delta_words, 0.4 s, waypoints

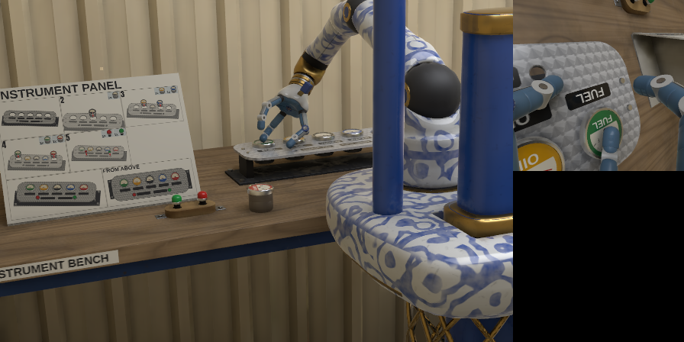R 23 461 1905, -47 65 -60, -88 -26 40, 70, tips 0 -46 146, 40 23 146, -22 29 142. Base. Camera 554, -1 28 96, 100 4 0

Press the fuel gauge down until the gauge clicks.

R left 5 up 20 near 5 tipnear 2 ccw 1 tipright 1 open 28t500496500i504502500m455495503 B500500501
